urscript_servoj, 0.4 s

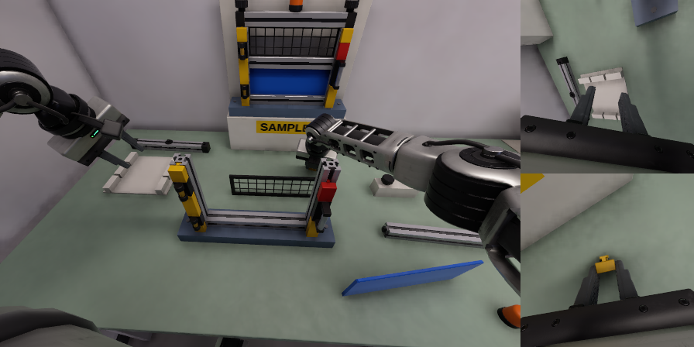R joints 79 -2 -103 40 -108 59 58, 638 -25 24, 40 -4 -92, -10 -99 0, 25. L joints 101 97 -94 128 -100 74 -76, 377 391 193, 42 0 -91, -86 31 -40, 37. Torso joints 403. Base. Head 15 45. Camera 119 21 479, 68 18 -71, 26 -97 0
servoj([1.3784, -0.0401, -1.7984, 0.6998, -1.8929, 1.0348, 1.0040]) # right
rq_move(197) # right
servoj([1.7592, 1.6963, -1.6460, 2.2315, -1.7504, 1.3002, -1.3240]) # left
rq_move(170) # left
set_torso([0.403])
set_base([0.000, 0.000, 0.0000])
set_head([0.2600, 0.7846])

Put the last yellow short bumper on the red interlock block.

servoj([1.4077, -0.0166, -1.7932, 0.7525, -1.8901, 1.0613, 1.0225]) # right
rq_move(254) # right
servoj([1.7596, 1.6969, -1.6458, 2.2328, -1.7506, 1.3005, -1.3235]) # left
set_base([0.000, 0.000, -0.0001])
